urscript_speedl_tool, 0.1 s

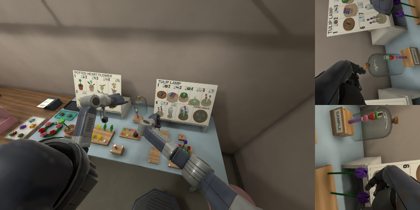R 8 647 450, 60 78 19, -30 0 95, 19, tips 15 23 125, 15 71 126, 6 43 74, -10 40 66, -21 39 60. L -268 516 523, -27 77 58, -91 0 -42, 72, tips 15 12 123, 16 -105 124, 6 -44 75, -10 -40 66, -22 -39 60. Base. Camera 1572, 0 71 71, 100 0 0

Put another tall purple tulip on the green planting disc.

speedl(in_tool([0.008, -0.005, 0.004, 0.00, 0.00, 0.00]), a=5) # right
rq_move(211) # right
set_thumb([-0.001, 0.034, 0.000]) # right
set_index([0.001, -0.037, 0.000]) # right
set_middle([0.000, 0.000, 0.000]) # right
set_ring([0.000, 0.000, 0.000]) # right
set_little([0.000, 0.000, 0.000]) # right
speedl(in_tool([0.000, 0.000, 0.000, 0.00, 0.00, 0.00]), a=5) # left
rq_move(64) # left
set_thumb([0.000, 0.000, 0.000]) # left
set_index([0.000, 0.000, 0.000]) # left
set_middle([0.000, 0.000, 0.000]) # left
set_ring([0.000, 0.000, 0.000]) # left
set_little([0.000, 0.000, 0.000]) # left
set_base([0.000, 0.000, 0.00])
